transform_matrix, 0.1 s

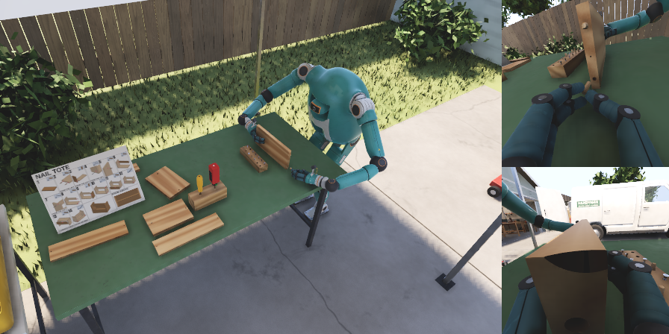R 501 -43 85, -7 100 -1, 100 7 0, 28, tips 0 -23 146, 12 22 147, -12 22 147. L 485 231 30, 33 -93 -17, -92 -29 -25, 0, tips 0 8 145, 12 -9 147, -12 -5 146. Base. Camera 1510 1233 1359, -43 -60 -68, -84 54 5
right matrix: 0.002 0.998 -0.069 0.501 0.007 0.069 0.998 -0.043 1.000 -0.002 -0.007 0.085; gripper: 0.028; thumb: 0.000 -0.023 0.146; index: 0.012 0.022 0.147; middle: -0.012 0.022 0.147
left matrix: -0.182 -0.925 0.334 0.485 -0.242 -0.287 -0.927 0.231 0.953 -0.250 -0.172 0.030; gripper: 0.000; thumb: 0.000 0.008 0.145; index: 0.012 -0.009 0.147; middle: -0.012 -0.005 0.146
base: 0.000 0.000 0.000

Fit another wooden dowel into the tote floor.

right matrix: 0.002 0.998 -0.069 0.502 0.007 0.069 0.998 -0.043 1.000 -0.003 -0.007 0.085; index: 0.012 0.022 0.146; middle: -0.012 0.023 0.147
left matrix: -0.180 -0.927 0.330 0.483 -0.240 -0.285 -0.928 0.225 0.954 -0.246 -0.171 0.021; thumb: 0.000 0.006 0.144; index: 0.012 -0.006 0.145
